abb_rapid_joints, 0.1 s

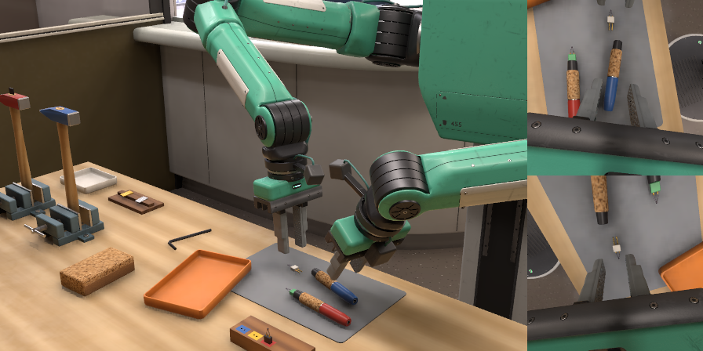R joints 108 44 -125 108 -82 60 -12, 563 -222 49, 3 9 -100, 93 -35 0, 27. L joints 85 12 -96 72 -63 66 -66, 609 -99 57, -26 -48 -84, -88 47 1, 34. Torso joints 587. Camera 1429 276 553, -79 -50 -36, -53 85 -2
T_ROB_R: MoveAbsJ [108.4,43.9,-124.9,107.6,-82.2,60.3,-11.5], vmax, fine, tool0;
T_ROB_R: g_MoveTo 27.1;
T_ROB_L: MoveAbsJ [84.6,11.6,-95.8,72.0,-62.8,66.0,-65.9], vmax, fine, tool0;
T_ROB_L: g_MoveTo 33.7;
Set_torso [587.4];

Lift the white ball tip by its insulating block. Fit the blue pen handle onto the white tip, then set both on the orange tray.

T_ROB_R: MoveAbsJ [106.8,43.2,-125.3,106.9,-83.8,58.9,-11.0], vmax, fine, tool0;
T_ROB_R: g_MoveTo 24.0;
T_ROB_L: MoveAbsJ [83.1,11.5,-96.0,70.7,-63.1,65.3,-67.1], vmax, fine, tool0;
T_ROB_L: g_MoveTo 31.1;
